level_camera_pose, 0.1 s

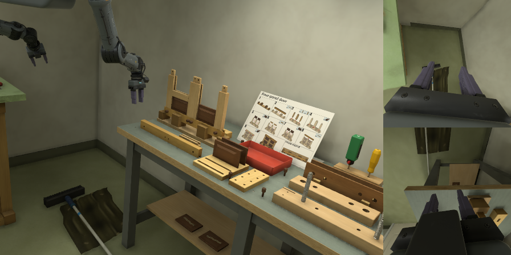R -250 541 1826, 10 99 -7, 56 -1 83, 46. L -866 414 1981, -4 79 61, 85 -30 43, 58. Base. Camera 1452, 4 34 94, 99 -12 0
R438635707510599493556499583046 L283603745496579561585470543058 B500500500

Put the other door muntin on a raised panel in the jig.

R438635706510599494557499582046 B479451485
